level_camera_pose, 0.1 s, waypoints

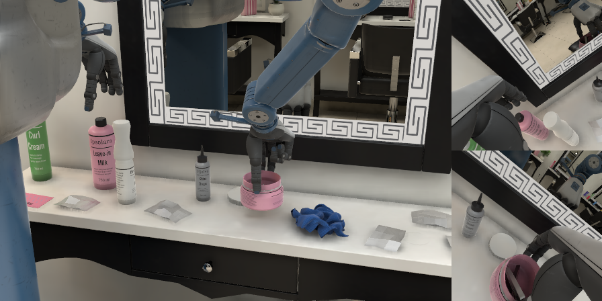R 89 621 1439, 0 100 0, 27 0 96, 93, tips 21 10 177, 34 124 178, 9 124 178, -14 58 81, -31 59 74. L -339 423 1549, 0 100 0, -27 0 -96, 136, tips 21 15 175, 30 -148 177, 6 -149 178, -18 -150 173, -40 -147 146. Camera 746, 0 35 94, 100 1 0
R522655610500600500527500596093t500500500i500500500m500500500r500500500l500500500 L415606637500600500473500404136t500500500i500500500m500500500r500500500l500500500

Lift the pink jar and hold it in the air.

R522646610500600501527499596078t501517500i499491500m500491499r500502498l500500499 L415596637
